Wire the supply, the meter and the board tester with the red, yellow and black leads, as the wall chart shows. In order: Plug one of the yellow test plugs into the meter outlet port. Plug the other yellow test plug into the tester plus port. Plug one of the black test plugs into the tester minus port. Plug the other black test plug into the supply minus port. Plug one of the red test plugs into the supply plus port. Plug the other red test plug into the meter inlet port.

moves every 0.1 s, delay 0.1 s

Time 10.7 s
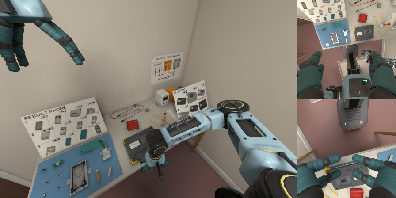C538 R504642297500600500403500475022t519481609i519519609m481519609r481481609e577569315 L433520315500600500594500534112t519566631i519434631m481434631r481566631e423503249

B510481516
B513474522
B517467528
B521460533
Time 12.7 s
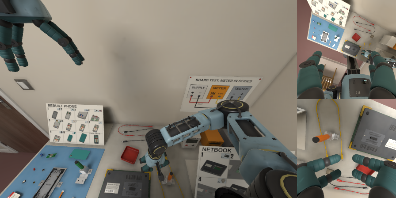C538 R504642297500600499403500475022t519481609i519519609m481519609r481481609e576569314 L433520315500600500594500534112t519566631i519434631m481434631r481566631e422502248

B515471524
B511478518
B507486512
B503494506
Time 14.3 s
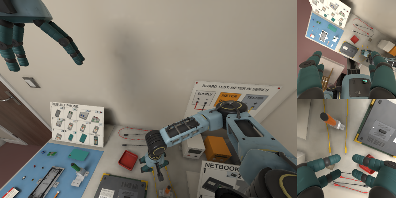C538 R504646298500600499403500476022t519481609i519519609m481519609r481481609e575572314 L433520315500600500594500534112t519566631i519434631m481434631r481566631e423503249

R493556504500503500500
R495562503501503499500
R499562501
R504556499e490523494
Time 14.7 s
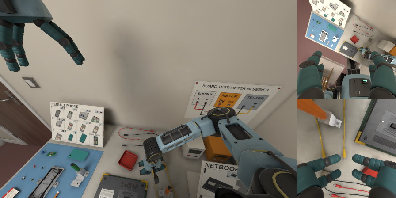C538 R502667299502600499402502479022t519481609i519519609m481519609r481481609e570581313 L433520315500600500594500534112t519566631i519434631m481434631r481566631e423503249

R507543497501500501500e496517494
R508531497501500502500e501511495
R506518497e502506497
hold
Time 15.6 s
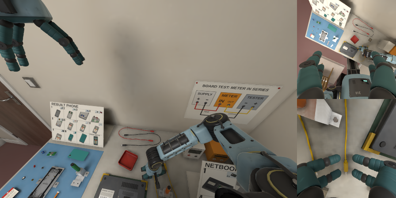C538 R504677298500600500402500479022t519481609i519519609m481519609r481481609e570585312 L433520315500600500594500534112t519566631i519434631m481434631r481566631e423503249

R501507498
R501508498
R501508498
R501509499
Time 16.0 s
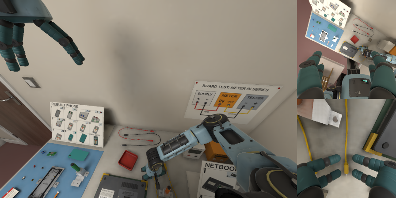C538 R504680298500600500402500479022t519481609i519519609m481519609r481481609e569586311 L433520315500600500594500534112t519566631i519434631m481434631r481566631e423503249

R500509499
R500508499
R501508499
R501508498500499500500
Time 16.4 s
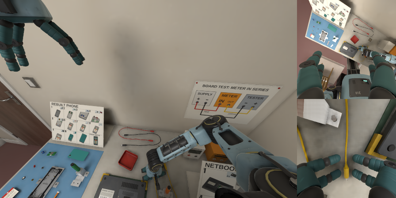C538 R504683298500600500402500479022t519481609i519519609m481519609r481481609e568588311 L433520315500600500594500534112t519566631i519434631m481434631r481566631e423503249

hold
hold
Rr500500501
Ri500500501m500501501
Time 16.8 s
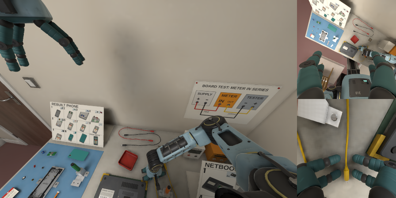C538 R505683298500600500402500478021t519481608i519519608m481519608r481481608e568588311 L433521315500600500594500534112t519566631i519434631m481434631r481566631e423503249

Rt500499501
hold
Rt500504501i500496501m500496501r500504501
hold
Rt500504501i500496501m500496501r500504501
Rt500504501i500496501m500496501r500504501
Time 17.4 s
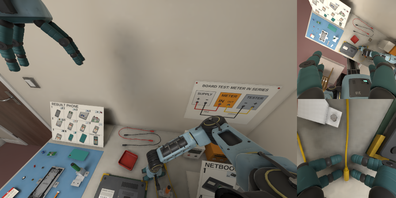C538 R505683298500600500402500478013t519486609i519515608m481515608r481485608e568588311 L433520316500600500594500534112t519566631i519434631m481434631r481566631e423503249

Rt500504501i500496501m500496501r500504501
Rt500504501i500496501m500496501r500504501
Rt500504501i500496501m500498501r500500501
Rt500505501i500496501m500501501
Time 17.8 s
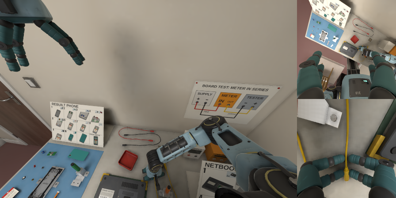C538 R504683298500600500402500478003t519490609i519510609m481512609r481488609e568588311 L433520316500600500594500534112t519566631i519434631m481434631r481566631e423503250

Rt500505500i500495500
Rt500505500i500495500
Rt500505500
Rt500501499i500498499m500498499r500502499
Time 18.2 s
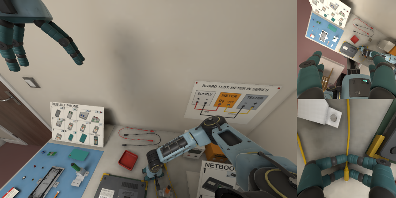C538 R504683298500600500402500478000t519495609i519508609m481512609r481487609e568588311 L433520316500600500594500534112t519566631i519434631m481434631r481566631e423503249

Rt500504496i500492494m500492495r500508495
Rt500507493i500488490m500487491r500513491
Rt500509493i500486489m500487490r500513490
R501500499i500487490m500488491r500512491
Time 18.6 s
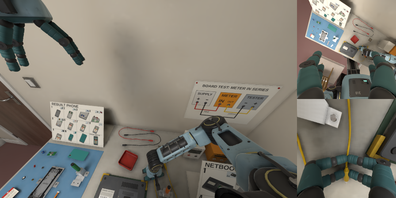C538 R505684298500600500402500478000t519495608i519507608m481510607r481489607e568588311 L433520316500600500594500534112t519566631i519434631m481434631r481566631e423503249

R501496499
R501491499
R500486500
R500483499
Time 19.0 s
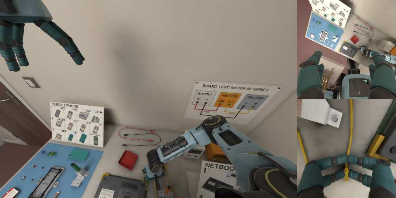C538 R505682298500600500402500478000t519495608i519507608m481510607r481489607e569587311 L433520315500600500594500534112t519566631i519434631m481434631r481566631e423503249

R500484499
R500488499
hold
R500497499
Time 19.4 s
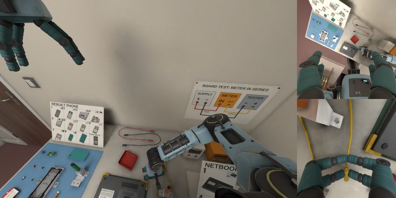C538 R505678298500600500402500478000t519495608i519507608m481510607r481489607e570586311 L433520315500600500594500534112t519566631i519434631m481434631r481566631e423503249

hold
hold
R500491497
R499482495500501499500
R498468490499502498500
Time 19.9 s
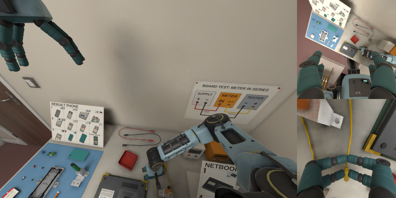C538 R505676298500600500402500478000t519495608i519507608m481510607r481489607e571585311 L433520315500600500594500534112t519566631i519434631m481434631r481566631e423503249

R497456485498502497500
R497446478497503496500e499481508
R499440473497504495500e497479509
R503438469496505494500e497480508
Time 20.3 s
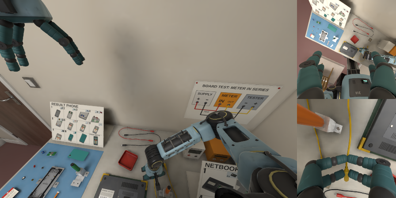C538 R504662293503600498402502481000t519495608i519507608m481510607r481489607e571580313 L433520315500600500594500534112t519566631i519434631m481434631r481566631e423503249

R509439467495506493500e500480507
R517446468493506493500
R524456472493507492500
R532470478492507492500
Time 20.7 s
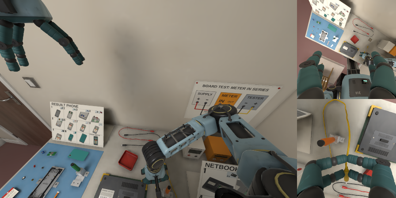C538 R507644283508599492401507487000t519495608i519507608m481510607r481489607e573574315 L433520315500600500594500534112t519566631i519434631m481434631r481566631e423503249

R539482485491508492500
R545495494491509493500
R549505502490510494500
R548515513490510495500
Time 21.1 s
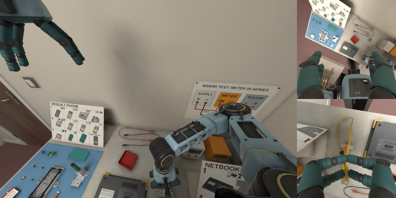C538 R519638279514597483401514495000t519495608i519507608m481510607r481489607e585571310 L433520315500600500594500534112t519566631i519434631m481434631r481566631e423503249

R545522524490511496500
R541528536489512498500
R539531543489512499500
R541531545489512501500
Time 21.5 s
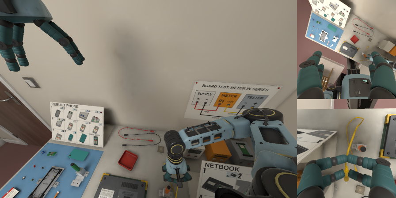C538 R533645287515594469402517505000t519495608i519507608m481510607r481489607e598569301 L433520315500600500594500534112t519566631i519434631m481434631r481566631e423503249

R545529540489511503500
R551524530491509504500
R555519519494507505500
R557514509497505505500
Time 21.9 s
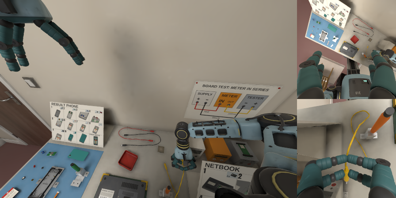C538 R548654299508590456402515514000t519495608i519507608m481510607r481489607e605568293 L433520315500600500594500534112t519566631i519434631m481434631r481566631e423503249

R557511501500504505500
R557510496502503504500
R556511493504502504500
R556512492507501503500
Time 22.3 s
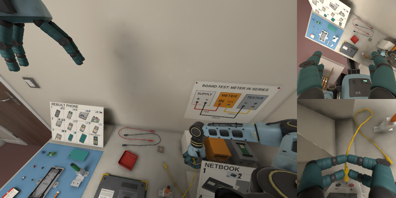C538 R565658301500589455402510519000t519495608i519507608m481510607r481489607e612563283 L433520315500600500594500534112t519566631i519434631m481434631r481566631e423503249

R555514491508499502500
R555516491511498501500
R555519492513497501500e511488469 Le500501501
R557521492516497501500
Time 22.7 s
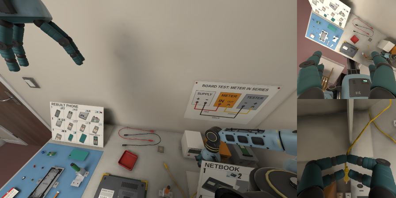C538 R583663299498593463402505519000t519495608i519507608m481510607r481489607e617559272 L433520316500600500594500534112t519566631i519434631m481434631r481566631e422503249

R557523494519496500500
R553521496519496499500
R546518498518496499500
R535513500515496499500
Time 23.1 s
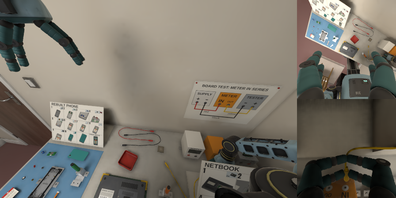C538 R601671298498598481401501516000t519495608i519507608m481510607r481489607e619555265 L433520316500600500594500534112t519566631i519434631m481434631r481566631e422503250

R524509501512497499500
R514505501
hold
hold
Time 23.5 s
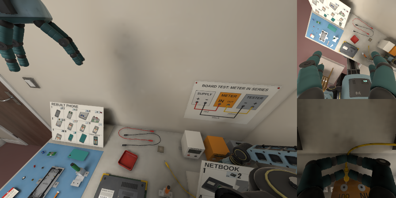C538 R609674299499600493401500513000t519495608i519507608m481510607r481489607e619554263 L433521316500600500594500534112t519566631i519434631m481434631r481566631e422503250

R500499499
R500499499501500500500
hold
hold
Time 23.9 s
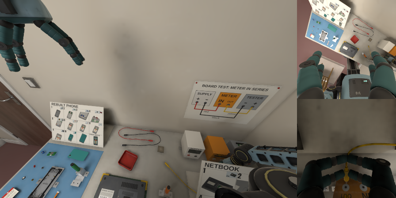C538 R609674299499600494401500512000t519495608i519507608m481510607r481489607e619554262 L433521316500600500594500534112t519566631i519434631m481434631r481566631e422503249

hold
hold
R500498501502500500500
R500497503503500499500
R501498504504500499500
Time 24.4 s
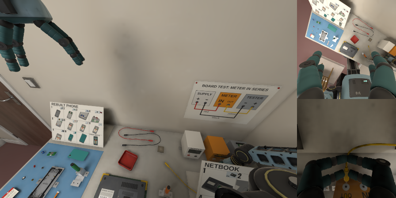C538 R609674299499600496401500512000t519495608i519507608m481510607r481489607e619554262 L433521316500600500594500534112t519566631i519434631m481434631r481566631e422503249

R500501505504500499500
R501503505
R501504506503500500500
R501503506
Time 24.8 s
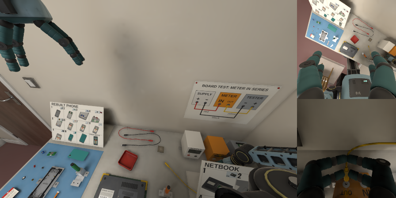C538 R610675302500600499401500512000t519495608i519507608m481510607r481489607e619554263 L433520316500600500594500534112t519566631i519434631m481434631r481566631e422503249

R500501506
R500499506
R500499506
R501499507
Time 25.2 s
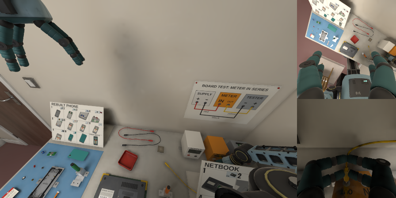C537 R610675303500600500401500513000t519495608i519507608m481510607r481489607e619555264 L433520316500600500594500534112t519566631i519434631m481434631r481566631e422503250

R501499509
R501499510
R501498511
R500499511
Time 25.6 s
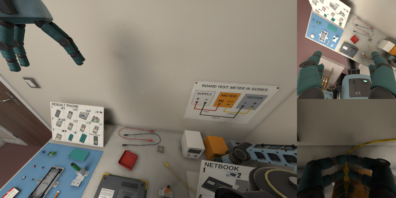C537 R611675305500600500401500513000t519495608i519507608m481510607r481489607e619556265 L433521316500600500594500534112t519566631i519434631m481434631r481566631e423503251

R500500511
hold
R500501506
R500500502
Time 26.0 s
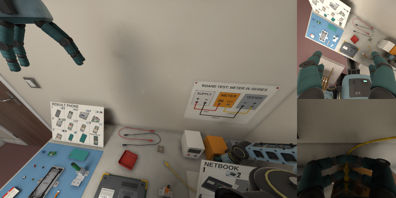C537 R611675307500600500401500512000t519495608i519507608m481510607r481489607e619556267 L433520316500600500594500534112t519566631i519434631m481434631r481566631e423503251

R499499498
R499499496
R498499495
R498499495
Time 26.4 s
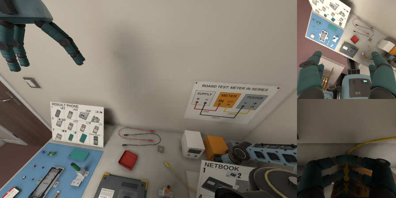C538 R610675305500600501401500513000t519495608i519507608m481510607r481489607e619555264 L433521316500600500594500534112t519566631i519434631m481434631r481566631e422503250

Rm500488492
hold
hold
hold
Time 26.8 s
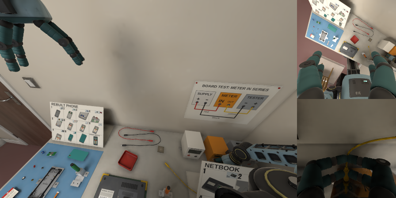C538 R610675305500600500401500513000t519495608i519507608m481510607r481489607e618555264 L433520315500600500594500534112t519566631i519434631m481434631r481566631e422503249

hold
R499499498t500506495i500489492m500490493r500511493
R499499500t500498499i500498497m500497497r500503497
Rt500489501i500508501m500506501r500495501
R499498500t500487501i500512501m500509501r500492501
R499491499t500487501i500513501m500509501r500492501
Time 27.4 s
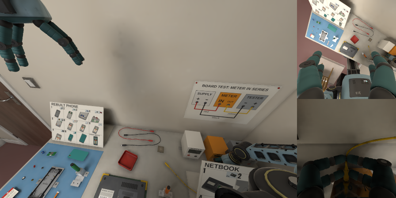C538 R610675305500600500401500513010t519486609i519512608m481514608r481485608e619555265 L433520315500600500594500534112t519566631i519434631m481434631r481566631e422503249

R498482499500499500500t500494501i500507501m500506501
R496471498499498500500m500502500r500498500e503490476
R494463498499496501500t500501500
R489458500498495502500
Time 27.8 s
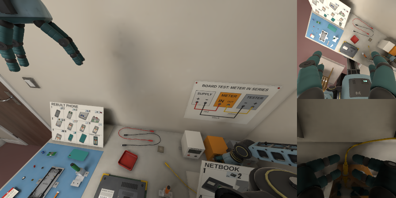C538 R609668305500600500401500511023t519480609i519519609m481519609r481480609e619552258 L433521316500600500594500534112t519566631i519434631m481434631r481566631e422503249

R485456504497493502500
R479456512495490502500
R473458519494489502500
R465461527494487502500
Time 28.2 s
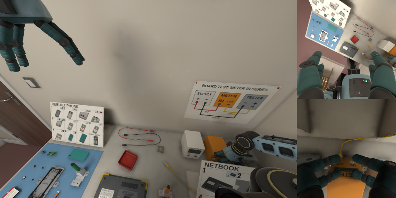C537 R604654308498600496400498502022t519481609i519519609m481519609r481480609e619549254 L433520316500600500594500534112t519566631i519434631m481434631r481566631e422503250

R456464531495486501500
R448468531496485500500
R441472527498485500500
R435478522499484499500
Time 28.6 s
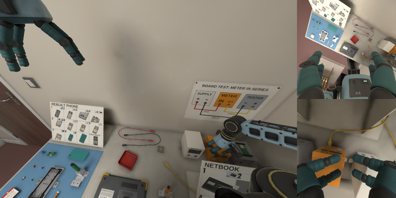C538 R589644318499600491401498486022t519481609i519519609m481519609r481480609e619552262 L433521316500600500594500534112t519566631i519434631m481434631r481566631e422503249

R431484516500484499500
R428490510501484498500
R427496505502485498500
R427503500502485498500
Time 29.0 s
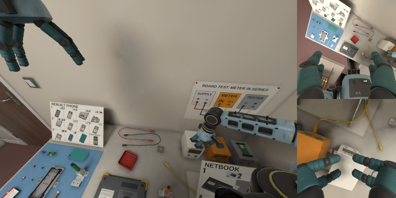C538 R567640322503600491405500469022t519481609i519519609m481519609r481480609e615558276 L433520316500600500594500534112t519566631i519434631m481434631r481566631e422503249

R428509495502485499500
R432518489503484499500e471523547
R437526484503484500500
R446536480503484501500
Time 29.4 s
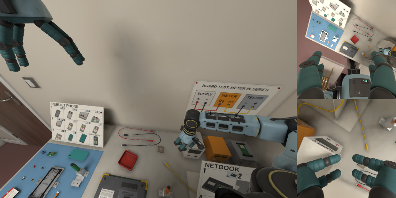C538 R546645320506600494411503454022t519481609i519519609m481519609r481480609e607565291 L433521315500600500594500534112t519566631i519434631m481434631r481566631e422503249

R454545476503485502500
R466553473503485503500
R475558472503485504500
R485557473503487505500
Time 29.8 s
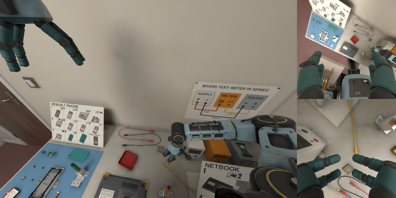C538 R533661313505600498420503440022t519481609i519519609m481519609r481480609e598574299 L433521315500600500594500534112t519566631i519434631m481434631r481566631e423503249

R491552476502489505500
R496542481502492504500
R499531486501494503500
R500518492501496502500e496505502
